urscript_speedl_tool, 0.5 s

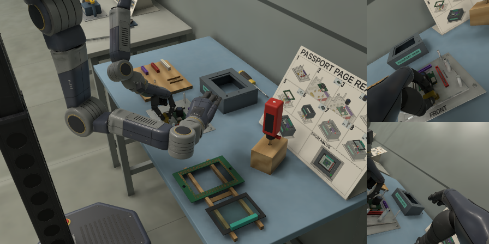R 23 697 979, 23 74 63, 25 -67 69, 96, tips 15 -12 123, 21 106 124, 4 106 125, -13 107 122, -28 104 102. L -110 808 1148, 12 98 -14, -90 5 -44, 6, tips 15 -36 124, 23 -57 125, 10 -57 125, -10 -43 56, -22 -42 51. Base. Camera 845, -3 59 81, 100 6 0

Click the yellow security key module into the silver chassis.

speedl(in_tool([0.001, 0.000, -0.001, 0.00, 0.00, 0.00]), a=5) # right
rq_move(0) # right
set_thumb([0.000, 0.000, 0.000]) # right
set_index([0.000, 0.000, 0.000]) # right
set_middle([0.000, 0.000, 0.000]) # right
set_ring([0.000, 0.000, 0.000]) # right
set_little([0.000, 0.000, 0.000]) # right
speedl(in_tool([-0.003, 0.000, 0.014, 0.00, -0.02, 0.00]), a=5) # left
rq_move(255) # left
set_thumb([0.000, 0.000, 0.000]) # left
set_index([0.000, 0.000, 0.000]) # left
set_middle([0.000, 0.000, 0.000]) # left
set_ring([0.000, 0.000, 0.000]) # left
set_little([0.000, 0.000, 0.000]) # left
set_base([0.000, 0.000, 0.000])
